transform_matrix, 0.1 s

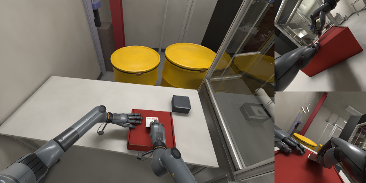R 474 -35 130, 64 14 -76, 77 -5 64, 0, tips 16 41 123, 24 52 124, 6 55 124, -13 47 120. L 516 116 39, 15 -36 -92, -21 90 -38, 29, tips 57 -103 74, 33 -143 96, 6 -154 99, -22 -144 97. Base. Head 7 46. Camera 130 9 770, 69 8 -72, 12 -99 0
right matrix: -0.053 0.769 0.637 0.474 0.988 -0.053 0.145 -0.035 0.145 0.637 -0.757 0.130; gripper: 0.000; thumb: 0.016 0.041 0.123; index: 0.024 0.052 0.124; middle: 0.006 0.055 0.124; ring: -0.013 0.047 0.120
left matrix: -0.965 -0.214 0.151 0.516 -0.255 0.898 -0.359 0.116 -0.059 -0.385 -0.921 0.039; gripper: 0.029; thumb: 0.057 -0.103 0.074; index: 0.033 -0.143 0.096; middle: 0.006 -0.154 0.099; ring: -0.022 -0.144 0.097
base: 0.000 0.000 0.000
head: 0.119 0.800

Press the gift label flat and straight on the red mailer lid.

right matrix: -0.053 0.769 0.637 0.475 0.988 -0.052 0.145 -0.035 0.145 0.637 -0.757 0.130; thumb: 0.018 0.052 0.118; index: 0.023 0.042 0.119; middle: 0.006 0.051 0.123; ring: -0.012 0.047 0.120
left matrix: -0.965 -0.214 0.150 0.516 -0.254 0.900 -0.355 0.116 -0.059 -0.381 -0.923 0.038; gripper: 0.027; thumb: 0.056 -0.103 0.074; index: 0.033 -0.141 0.099; middle: 0.006 -0.153 0.101
